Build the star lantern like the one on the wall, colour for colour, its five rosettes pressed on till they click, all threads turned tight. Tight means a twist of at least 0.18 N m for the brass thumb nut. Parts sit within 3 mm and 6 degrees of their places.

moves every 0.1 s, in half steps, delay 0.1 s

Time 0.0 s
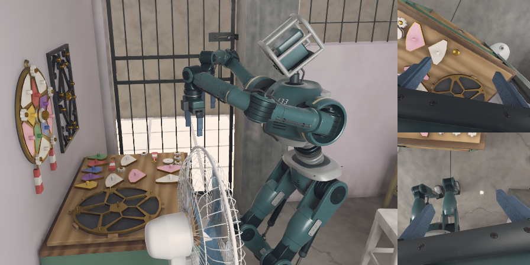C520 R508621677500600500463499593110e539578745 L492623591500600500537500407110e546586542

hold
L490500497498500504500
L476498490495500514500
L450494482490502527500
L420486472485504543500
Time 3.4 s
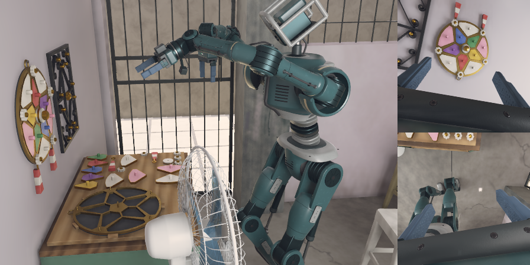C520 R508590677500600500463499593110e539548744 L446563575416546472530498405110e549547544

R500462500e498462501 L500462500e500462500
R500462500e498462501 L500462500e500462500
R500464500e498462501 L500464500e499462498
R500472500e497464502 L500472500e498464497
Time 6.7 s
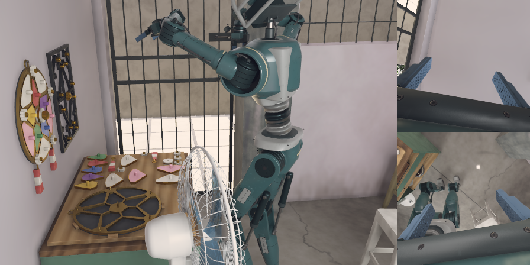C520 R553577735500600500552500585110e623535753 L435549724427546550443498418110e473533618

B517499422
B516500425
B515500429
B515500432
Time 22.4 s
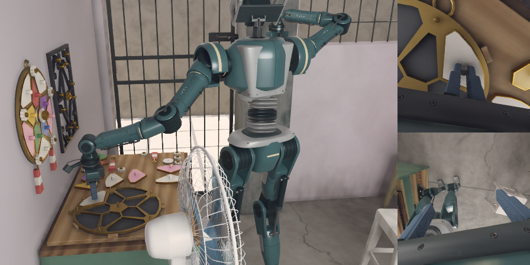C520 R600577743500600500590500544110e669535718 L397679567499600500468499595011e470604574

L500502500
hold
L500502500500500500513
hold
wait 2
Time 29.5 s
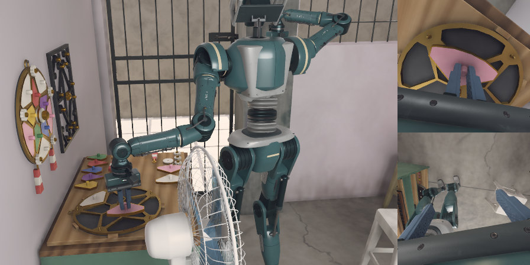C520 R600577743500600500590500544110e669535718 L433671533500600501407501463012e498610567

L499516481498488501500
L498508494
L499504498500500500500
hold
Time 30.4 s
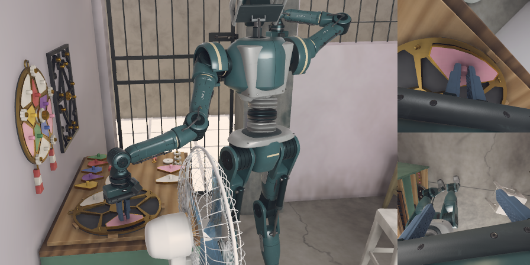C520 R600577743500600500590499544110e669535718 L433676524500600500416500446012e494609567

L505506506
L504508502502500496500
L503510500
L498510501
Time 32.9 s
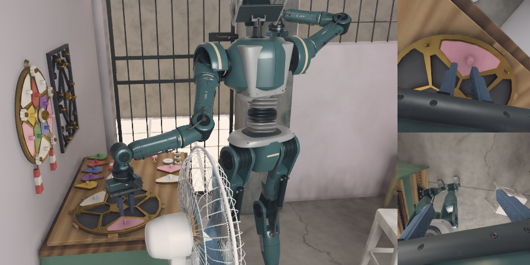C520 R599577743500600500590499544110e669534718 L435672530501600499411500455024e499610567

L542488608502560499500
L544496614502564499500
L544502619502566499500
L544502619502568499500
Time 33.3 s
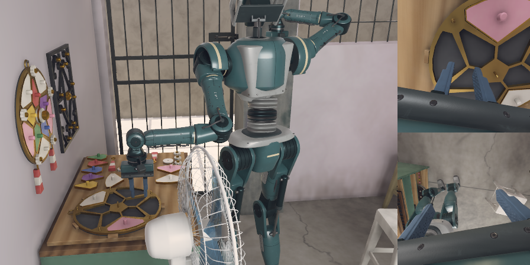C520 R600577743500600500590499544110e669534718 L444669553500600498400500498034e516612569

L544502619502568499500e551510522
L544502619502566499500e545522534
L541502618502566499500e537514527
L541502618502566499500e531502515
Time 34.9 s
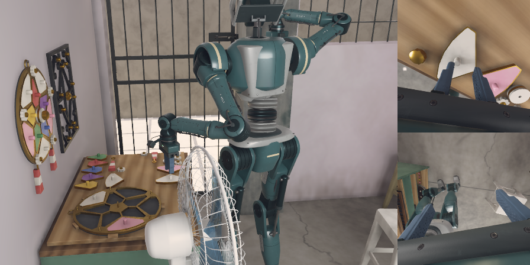C520 R600577743500600500590499544110e669535718 L466675612500600499458501591034e532616577

L503492490
L504500482500498500500
L505508484
L503512490
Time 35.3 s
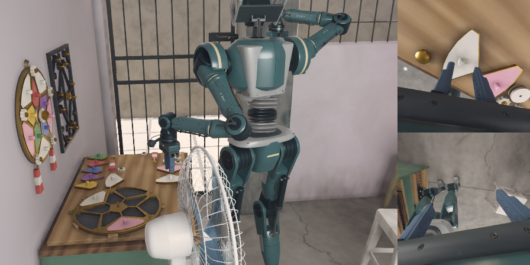C520 R600577743500600500590499544110e669535718 L466673609500600499457501590034e533614576

L502510496
hold
hold
hold
L499512498
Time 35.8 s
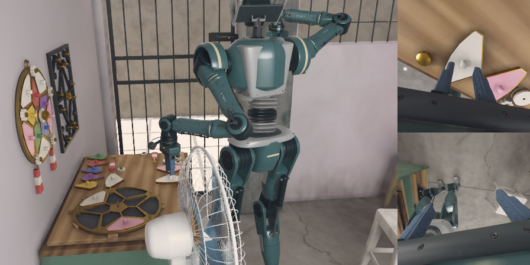C520 R600577743500600500590500544110e669535718 L467675609500600499457501590034e534614576

L499526498
L500530500
L501522502
L500512500
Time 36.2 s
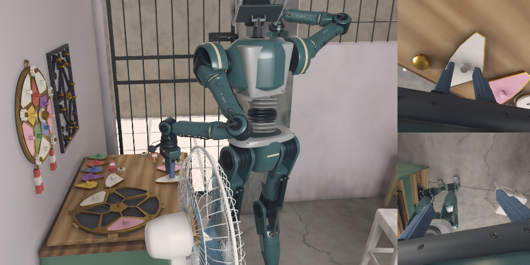C520 R599577743500600500590499544110e669535718 L466679608500600499457501590034e534615577

hold
hold
L500500500500500500466
hold
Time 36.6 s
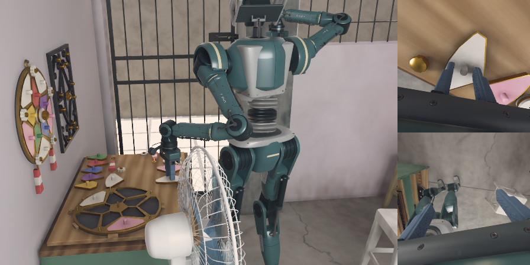C520 R600577743500600500590500544110e669535718 L467681608500600499457501590034e534615578

hold
hold
hold
hold
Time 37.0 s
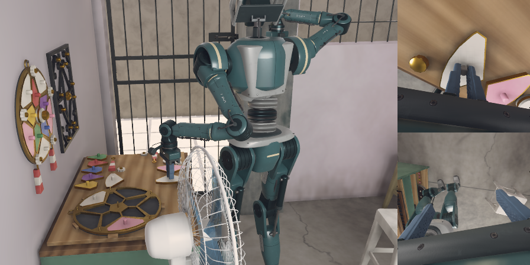C520 R600577743500600500590500544110e669535718 L467681608500600499457501590012e534615578

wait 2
L500486500
L499472498500498500500
L495456486500488500500
L492446469500474500500
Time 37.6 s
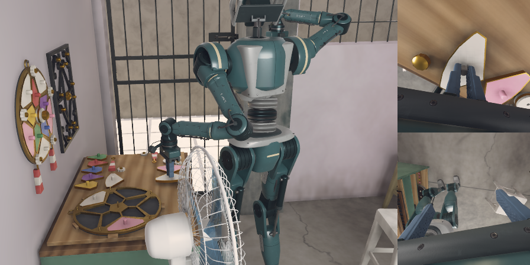C520 R599577743500600500590499544110e669535718 L466678608500600499456501590011e534614577

L484444437500450500500
L475452412500428500500
L471476395500414500500
L469498386500408500500
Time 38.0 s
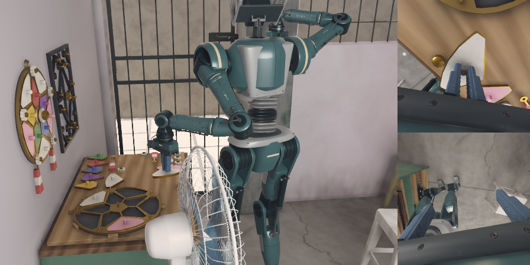C520 R600577743500600500590500544110e669535718 L463667596500600499428500569011e536613576

L468518385500406500500
L468528388497406500500
L470534394497410500500
L473534401498420501500
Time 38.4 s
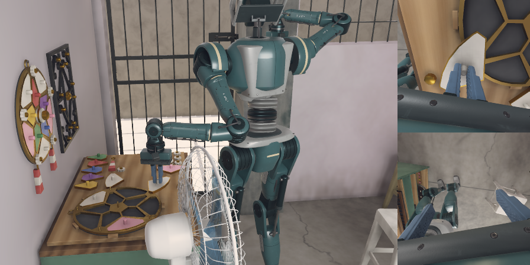C520 R600577743500600500590500544110e669535718 L457668574501600500401501515011e531617578

L480528428498442501500
L485520456497464500500
L493510480497484500500
hold
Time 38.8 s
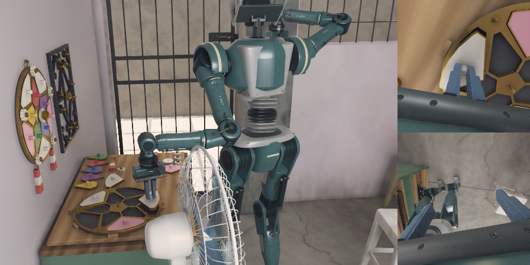C520 R600577743500600500590500544110e669535718 L451675555501600500408501461011e523621578

L500500500500500500500
hold
hold
L498506501506500501500
L498510504513502501500e492508506
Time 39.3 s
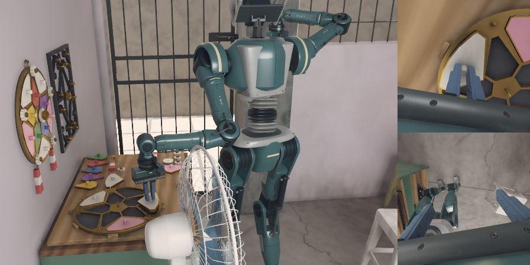C520 R599577743500600500590500544110e669535718 L451675555501600500409501459011e523621578

L500512503
L498510501503500500500
L500506497
L501502494
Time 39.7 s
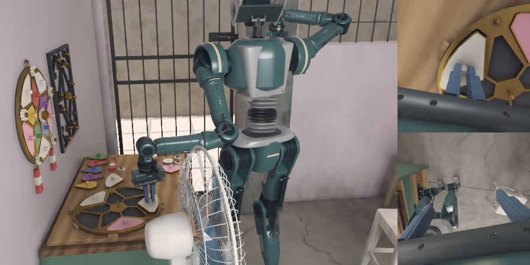C520 R599577743500600500590499544110e669535718 L451677555501600506409503460011e521622579

L501504494494500499500
L502506499487500499500
L501508502490500500500
L500510503
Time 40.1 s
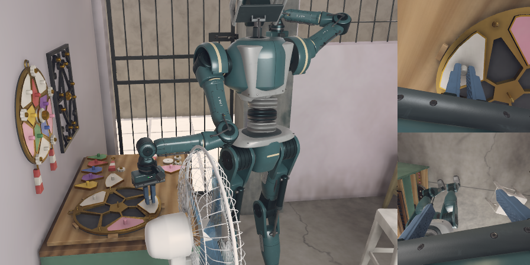C520 R600577743500600500590499544110e669535718 L451679554501600501409501459011e522622579

hold
L500504500
hold
hold
L500502500500500500513
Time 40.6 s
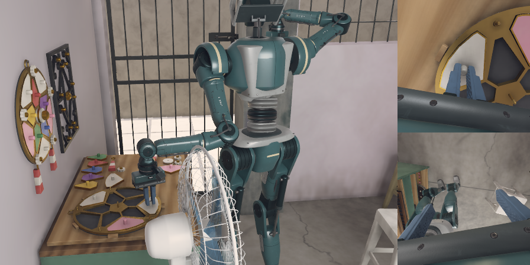C520 R600577743500600500590500544110e669535718 L451680555501600500409501459011e522622580

hold
hold
hold
hold
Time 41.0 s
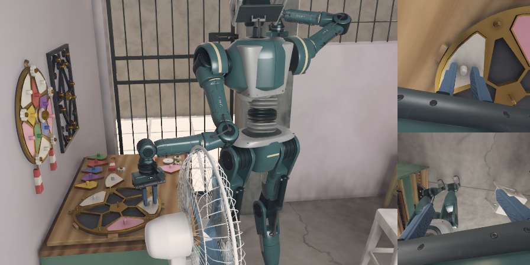C520 R600577743500600500590500544110e669535718 L451680555501600500409501459024e522623580

hold
L500488500
L500474503500502500500
L503462515500510500500
L506458532500522500500
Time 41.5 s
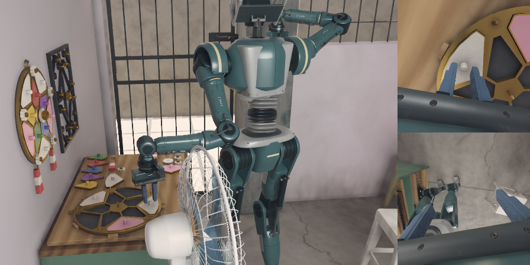C520 R599577743500600500590499544110e669535718 L451676555501600500408501461024e522622579

L511464563500544500500
L514474594500564500510
L517488611500576500500
L519496617500580500500
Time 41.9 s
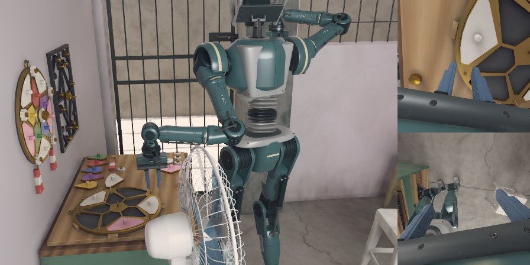C520 R600577743500600500590499544110e669534718 L454669571500600499400500497032e528619578

L520500619500582500500
L519500622502582499500
L519500622502582499500e489500495
L519502622502582499500
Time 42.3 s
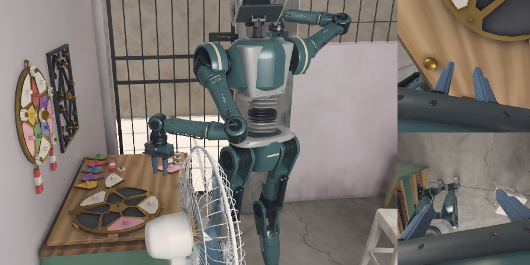C520 R600577743500600500590499544110e669534718 L458669597500600499417501555034e531617578

L518506620502582499500
L517512619500582500500
L516518614501578502500
L516522604503570500500
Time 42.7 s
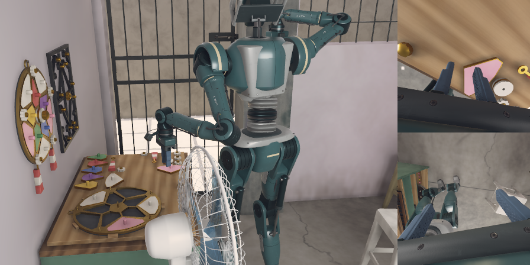C520 R600577743500600500590499544110e669534718 L462671620499600498458501591034e523619576

L514518577502550499500
L507514547502530499500
L504508522502514499500
hold
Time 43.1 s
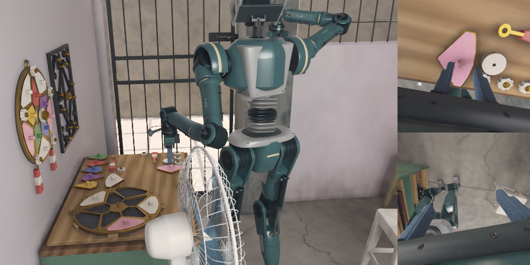C520 R599577743500600500590499544110e669534718 L465675638499600499498501600034e511623578

L500500500500500500500
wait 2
L500492500
L500486497
L502492489500498500500
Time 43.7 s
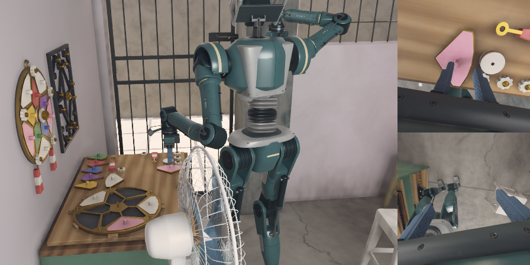C520 R600577743500600500590500544110e669535718 L465675638499600499498501600034e510623578

L503502480502496499500
L503508483502496499500
L502512489
hold
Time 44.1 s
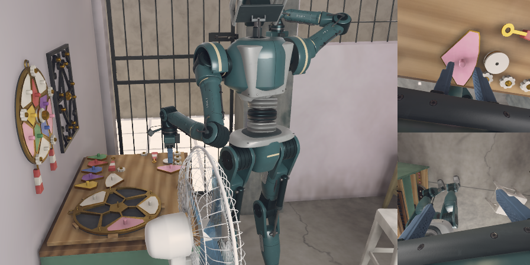C520 R600577743500600500590500544110e669535718 L465674635500600500496500600034e513621576

hold
L500500500
hold
L500502500
L500514500
L500526500
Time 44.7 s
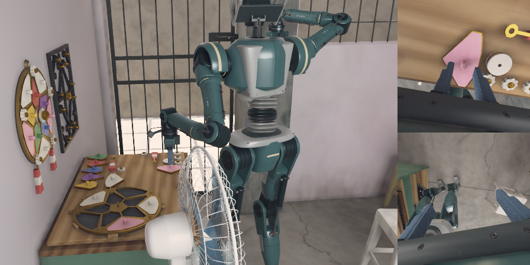C520 R600577743500600500590500544110e669534718 L465675635500600500496500600034e513621576

L500528500
L500524500
L500514500
hold
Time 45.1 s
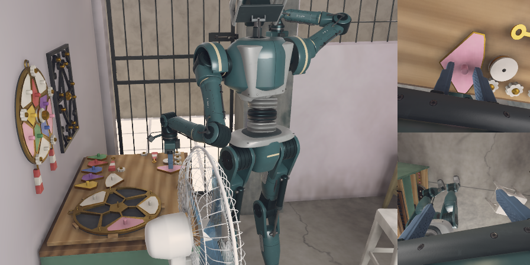C520 R600577743500600500590499544110e669534718 L465681634500600500496500600034e514621577

hold
L500498500500500500466
hold
L500500500
hold
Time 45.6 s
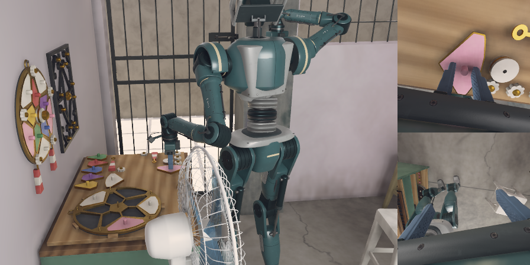C520 R600577743500600500590499544110e669534718 L465681635500600500496500600024e514621577

hold
hold
hold
hold
L498488497
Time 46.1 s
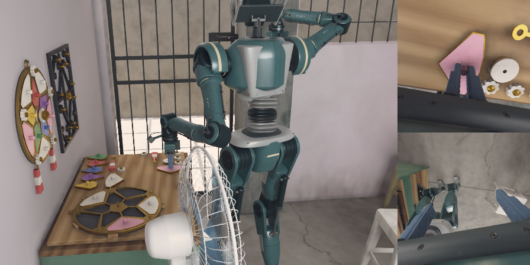C520 R600577743500600500590500544110e669534718 L465681635500600500496500600011e514621577

L493476490
L478462469500504500500
L463456445500508500500
L448462422500512500500
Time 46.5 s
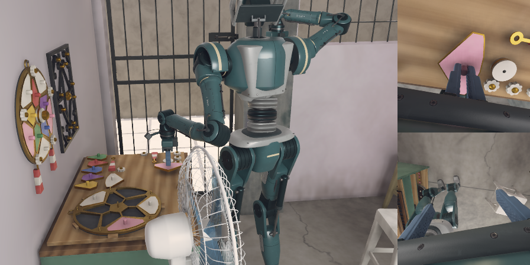C520 R600577743500600500590500544110e669535718 L462675630500600500498500600011e513619575

L436474405500514500500e494456465
L430484397500516500500e504480485
L430496397498516501500e508506504
L431506399498516501500e499514508
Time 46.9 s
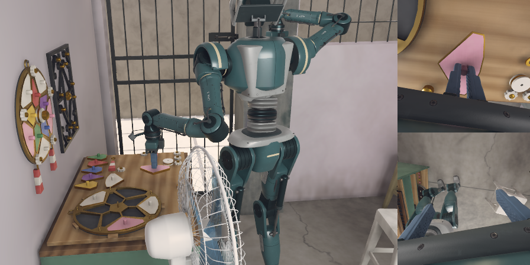C520 R600577743500600500590500544110e669534718 L448670609500600501509499600011e511611568

L431512399498516501500e483512507
L435518404500514503500e472500498
L441522412500514503500e464490491
L456518436498510501500
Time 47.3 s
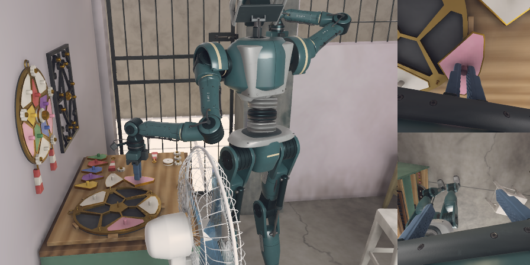C520 R599577743500600500590500544110e669535718 L434673588500600501520499598011e508613569

L472514461498506501500
L487508482
L496502495
hold
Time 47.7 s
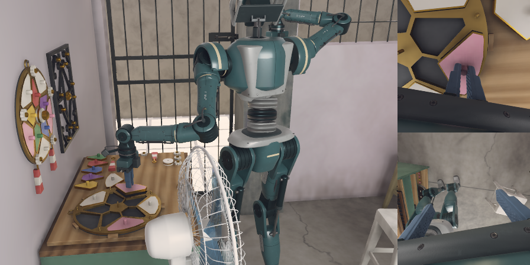C520 R599577743500600500590500544110e669535718 L429675581499600500524500597011e503611568

hold
L498506501501502504500
L498512501503502510500
L498514501
L500512500
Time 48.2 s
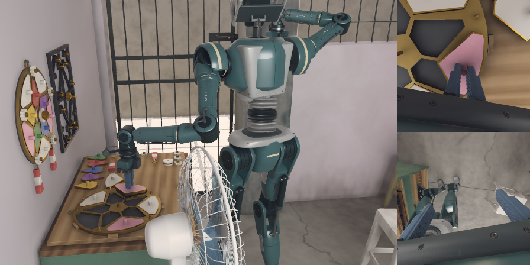C520 R599577743500600500590499544110e669535718 L428676581495600501525500597011e505612568

L502506499
L504502499
L506502501498500494500
L501506502496500488500
